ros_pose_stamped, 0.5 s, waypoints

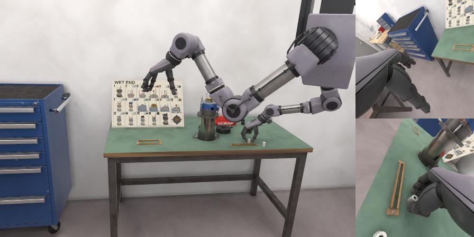R 325 -381 23, 0 0 -100, 97 25 0, 26, tips 15 26 125, 22 67 125, 5 68 125, -11 40 66, -27 38 59. L 590 285 412, 0 0 -100, -100 0 0, 96, tips 15 12 123, 26 -105 124, 5 -106 125, -16 -106 122, -40 -102 103. Base. Camera 32 1279 653, 41 -86 -30, -90 -44 4
right_pose: {position: {x: 0.3252, y: -0.3807, z: 0.0232}, orientation: {x: 0.611, y: 0.791, z: 0.001, w: 0.001}}
right_gripper: {position: 0.0262}
right_thumb: {thumb_x: 0.0148, thumb_y: 0.0263, thumb_z: 0.1246}
right_index: {index_x: 0.0223, index_y: 0.0673, index_z: 0.1251}
right_middle: {middle_x: 0.0050, middle_y: 0.0676, middle_z: 0.1253}
right_ring: {ring_x: -0.0113, ring_y: 0.0401, ring_z: 0.0661}
right_little: {little_x: -0.0271, little_y: 0.0378, little_z: 0.0591}
left_pose: {position: {x: 0.5897, y: 0.2849, z: 0.4123}, orientation: {x: 0.707, y: -0.707, z: 0.000, w: 0.000}}
left_gripper: {position: 0.0960}
left_thumb: {thumb_x: 0.0150, thumb_y: 0.0120, thumb_z: 0.1231}
left_index: {index_x: 0.0259, index_y: -0.1055, index_z: 0.1244}
left_middle: {middle_x: 0.0050, middle_y: -0.1062, middle_z: 0.1253}
left_ring: {ring_x: -0.0161, ring_y: -0.1063, ring_z: 0.1217}
left_little: {little_x: -0.0397, little_y: -0.1020, little_z: 0.1032}
base: {forward: 0.0000, left: 0.0000, turn_left: 0.000}

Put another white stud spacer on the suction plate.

right_pose: {position: {x: 0.3253, y: -0.3807, z: 0.0236}, orientation: {x: 0.612, y: 0.791, z: 0.001, w: 0.002}}
right_gripper: {position: 0.0124}
right_thumb: {thumb_x: 0.0148, thumb_y: 0.0348, thumb_z: 0.1246}
right_index: {index_x: 0.0221, index_y: 0.0613, index_z: 0.1252}
right_middle: {middle_x: 0.0050, middle_y: 0.0597, middle_z: 0.1254}
right_ring: {ring_x: -0.0115, ring_y: 0.0401, ring_z: 0.0654}
right_little: {little_x: -0.0271, little_y: 0.0377, little_z: 0.0591}
left_pose: {position: {x: 0.5898, y: 0.2851, z: 0.4124}, orientation: {x: 0.707, y: -0.707, z: 0.000, w: 0.000}}
left_index: {index_x: 0.0259, index_y: -0.1054, index_z: 0.1244}
base: {forward: -0.0001, left: -0.0001, turn_left: 0.000}
